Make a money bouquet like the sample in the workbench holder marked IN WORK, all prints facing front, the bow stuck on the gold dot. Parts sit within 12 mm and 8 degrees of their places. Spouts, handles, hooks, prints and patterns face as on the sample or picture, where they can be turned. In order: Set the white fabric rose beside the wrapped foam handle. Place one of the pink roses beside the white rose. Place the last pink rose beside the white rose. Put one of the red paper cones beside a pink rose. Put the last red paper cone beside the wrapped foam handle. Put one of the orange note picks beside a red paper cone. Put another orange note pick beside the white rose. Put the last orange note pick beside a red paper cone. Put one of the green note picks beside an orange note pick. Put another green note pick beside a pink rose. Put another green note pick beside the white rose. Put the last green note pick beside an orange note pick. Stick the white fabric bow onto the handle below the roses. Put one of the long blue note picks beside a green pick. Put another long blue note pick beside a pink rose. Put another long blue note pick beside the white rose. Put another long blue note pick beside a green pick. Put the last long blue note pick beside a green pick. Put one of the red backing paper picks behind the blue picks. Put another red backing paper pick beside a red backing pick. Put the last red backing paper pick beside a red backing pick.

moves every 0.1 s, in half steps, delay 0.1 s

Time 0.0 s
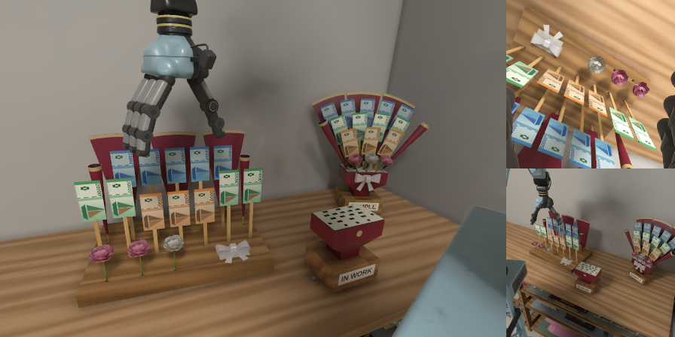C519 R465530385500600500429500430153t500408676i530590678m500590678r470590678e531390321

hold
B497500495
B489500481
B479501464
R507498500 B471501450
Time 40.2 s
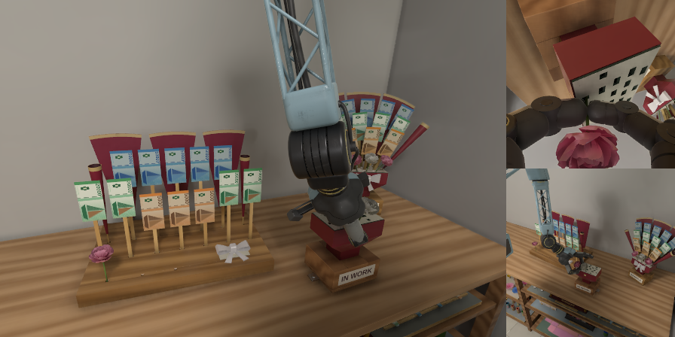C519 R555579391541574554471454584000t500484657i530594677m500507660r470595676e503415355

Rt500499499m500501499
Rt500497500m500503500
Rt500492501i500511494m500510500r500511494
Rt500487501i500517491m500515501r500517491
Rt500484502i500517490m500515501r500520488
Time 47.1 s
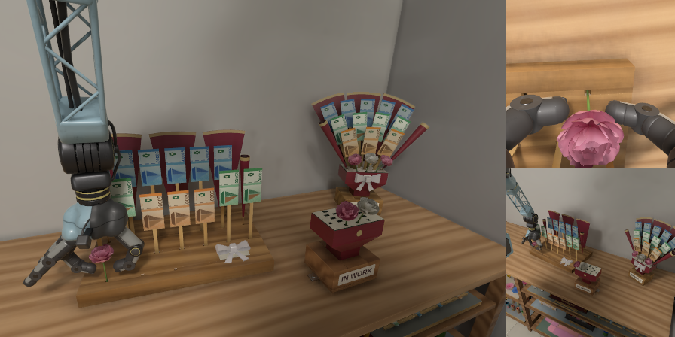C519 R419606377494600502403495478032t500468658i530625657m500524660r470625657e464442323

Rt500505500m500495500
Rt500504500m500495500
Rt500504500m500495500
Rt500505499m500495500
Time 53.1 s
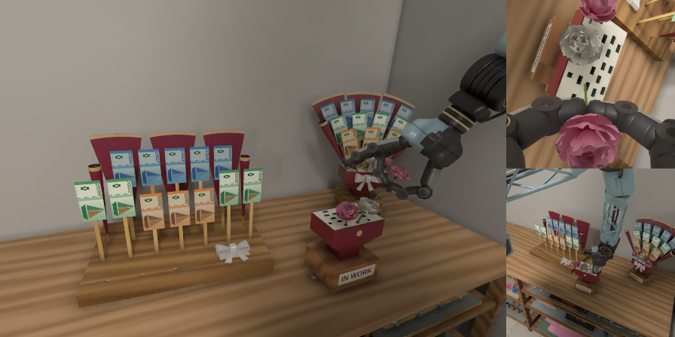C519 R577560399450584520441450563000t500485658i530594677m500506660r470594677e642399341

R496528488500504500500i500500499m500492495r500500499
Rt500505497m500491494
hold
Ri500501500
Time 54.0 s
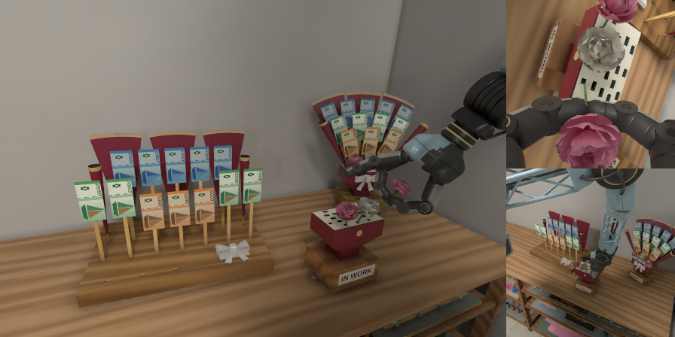C519 R578568396449584521444449566000t500485658i530595676m500506660r470594676e649408339

R496508501
R496508501
R496508501
R494510502503500500500
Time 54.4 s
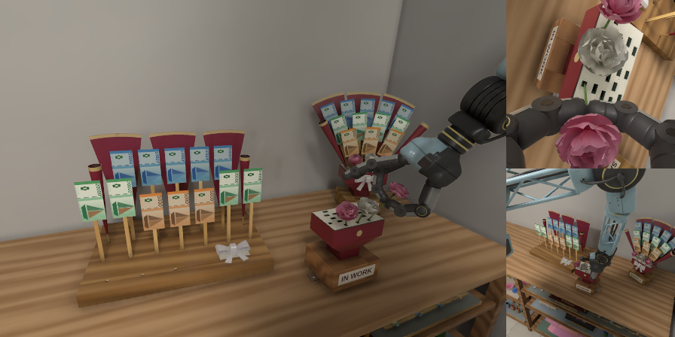C519 R577570396449584521444449566000t500485657i530595676m500506660r470594676e649410340

R494512502t500506498m500489494
R493512500t500507497m500488493
R491512501503500500500m500486492
R490512500t500509496m500485491
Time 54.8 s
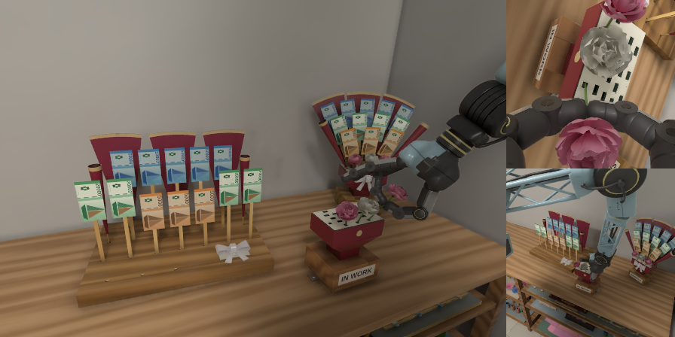C519 R577571397449583522444449565000t500485657i530595676m500506659r470594676e650413340

R491512501m500484490
R491512501
R490514503
R491514501
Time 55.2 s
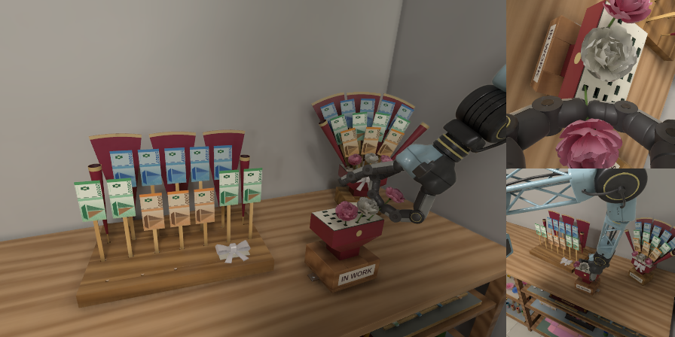C519 R575573397449583523444448564000t500486657i530595676m500505659r470594676e652416340

R491512501
R491512501
R491512501
R491512501
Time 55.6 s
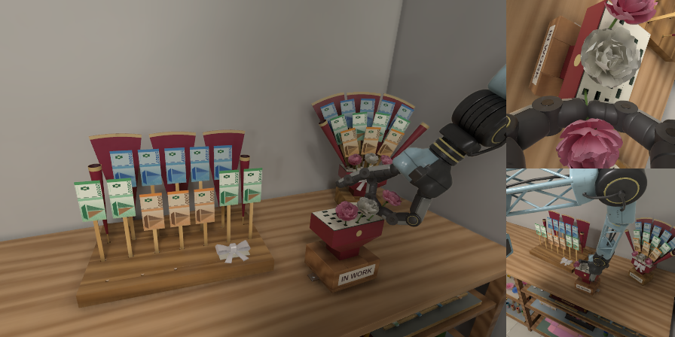C519 R574575397449583523444448564000t500486657i530595676m500506659r470594676e652418341

R491514501
R490514503
R490514503
R490514503
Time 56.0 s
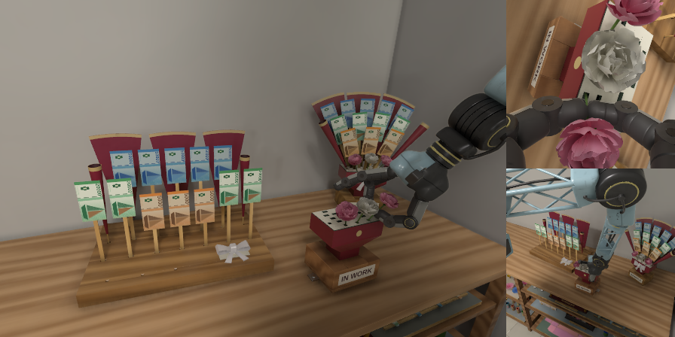C519 R573577398449583523444448564000t500486657i530595676m500506659r470594676e651420341

R492514503
R492514503
R492514503
hold
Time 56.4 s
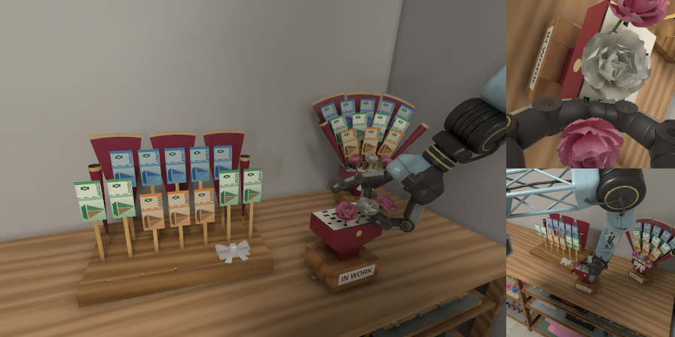C519 R572579398449583523444448564000t500486657i530595676m500506659r470594676e651422342

R500500500
hold
hold
hold
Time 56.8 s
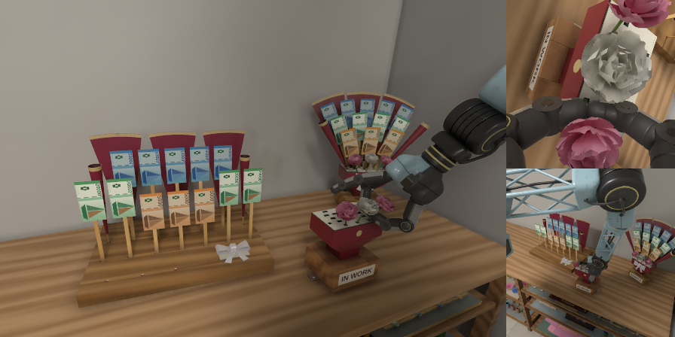C519 R572579398449583523444448564000t500486657i530595676m500505659r470594676e651423342

hold
hold
R500500500
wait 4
Rt500505498m500492496
Rt500500501m500499500
Rt500499500m500500499
Rm500500499
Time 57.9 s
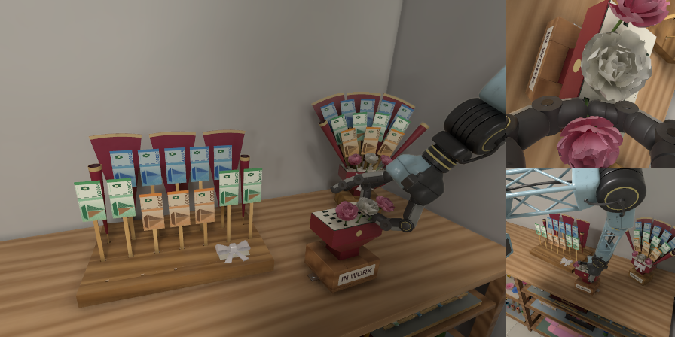C519 R572579398449583523444448564000t500485657i530595676m500506660r470594676e651423342

Rt500499499m500500499
Rt500498500i500502499m500501500r500502499
Rt500494500i500504498m500505499r500504498
Rt500489502i500516491m500513500r500514493
Rt500485501i500520489m500515500r500522488
Rt500482502i500519488m500514501r500520488
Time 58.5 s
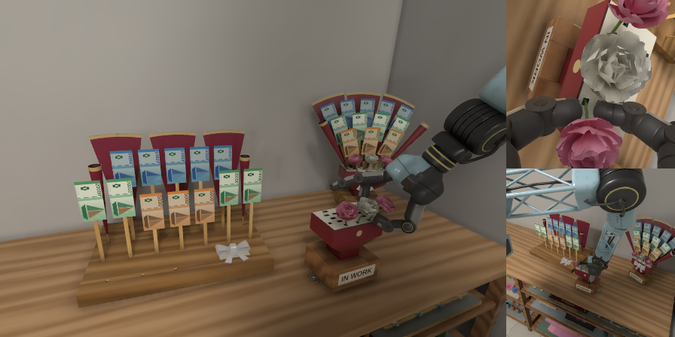C519 R572579398449583523444448564014t500478657i530605671m500516659r470603672e651423342

Rt500480502i500514490m500511501r500514489
Rt500487503i500505495m500511501r500508493
Rt500492507i500508493m500511503r500506495
Rt500498506i500505496m500509504
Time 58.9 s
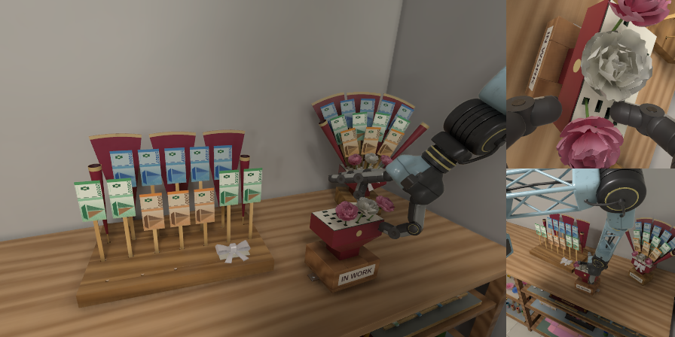C519 R572579398449583523444448564048t500459660i530618663m500530660r470622659e651423342

Rt500501503m500505504
Rt500503499i500503497
Rt500503497
Rt500501498
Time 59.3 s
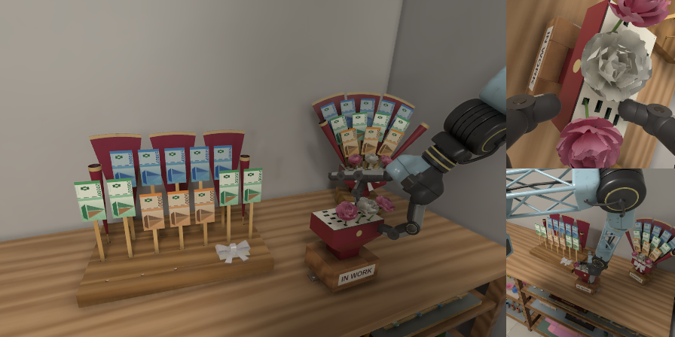C519 R572579398449583523444448564055t500459664i530623658m500537665r470624657e651423342

hold
hold
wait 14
R502496499
R508488497
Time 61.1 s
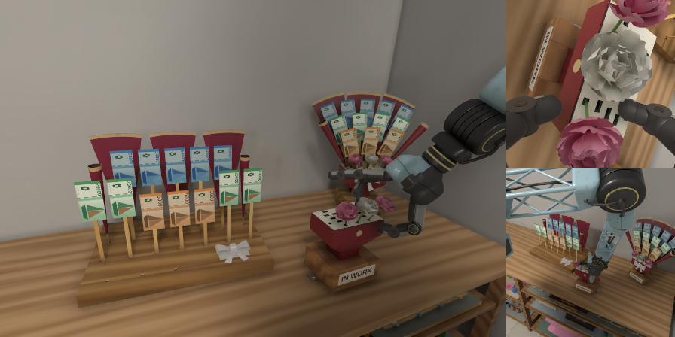C519 R572579398449583523444448564054t500460662i530625657m500537665r470624657e651423342

R519470492
R531446485
R533422484500504500500t500503495m500497495
R523406491497510500500t500505495m500495495
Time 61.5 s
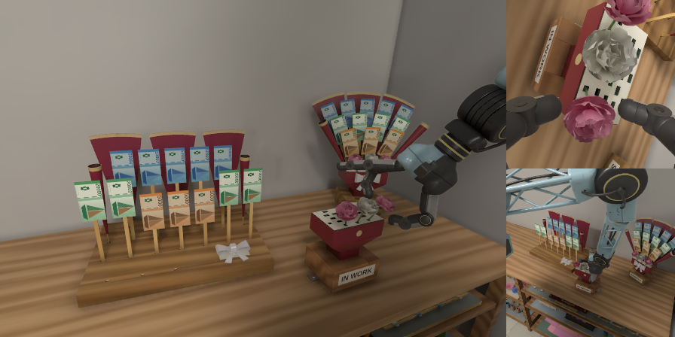C519 R577571396449583524444448565054t500460662i530625657m500537665r470624657e653416339

R498404501493518497500
R470412517489526495500m500497499
R447430528487532495500t500502500
R436450534487534495500t500498503m500499500
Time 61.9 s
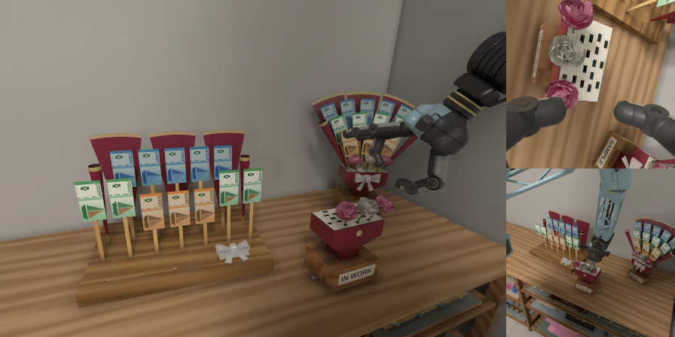C519 R575551398455585527455453576044t500465657i530625657m500532660r470624657e646394334

R432468536487532495500t500500502i500498502m500495499r500498502
R432480536488532494500t500499500i500501500m500500501r500500499
R434486535489530495500m500499500
R445492530492524496500t500502499m500502500r500501499
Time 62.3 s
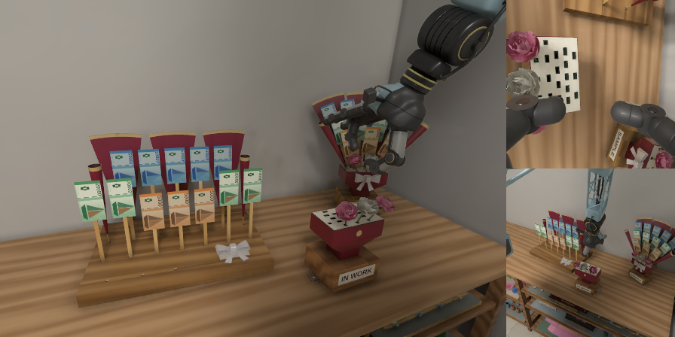C519 R560545405466590528474462589043t500464658i530625657m500530660r470623659e625382343

R454494525492520496500r500503497
R457498523492518496500r500503497
R456498521495518496500r500505496
R461500518495516496500
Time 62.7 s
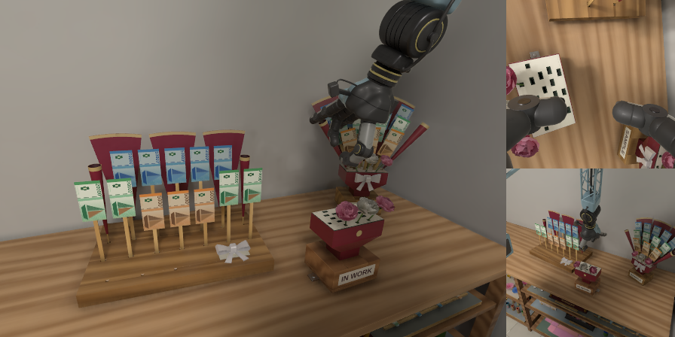C519 R550544411472592527488468594043t500466658i530624657m500531660r470620661e603377350

R468500518495514496500
R467502519495514496500
R464502518495514496500
R466502517495514496500r500502498
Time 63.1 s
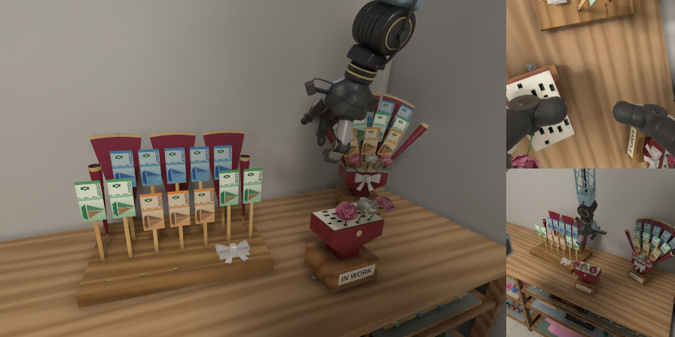C519 R544544414476593527497472596042t500466658i530624657m500531660r470623658e583374353

R467502519496514498500
R466502517496514498500e401504499
R467504519495514496500e399506496
R462504520495514496500e400510495
